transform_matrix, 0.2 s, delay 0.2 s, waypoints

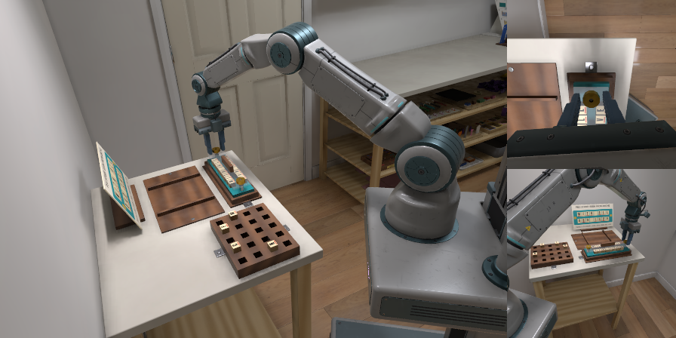R 641 -293 71, 0 1 -100, -75 -66 0, 35. Base. Camera 243 714 615, 23 -83 -51, -97 -22 -8
matrix: 0.664 -0.748 0.000 0.641 -0.748 -0.664 0.007 -0.293 -0.005 -0.005 -1.000 0.071; gripper: 0.035
base: 0.000 0.000 0.000

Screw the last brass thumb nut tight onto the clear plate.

matrix: 0.734 -0.679 0.000 0.642 -0.679 -0.734 0.008 -0.292 -0.005 -0.006 -1.000 0.071; gripper: 0.000
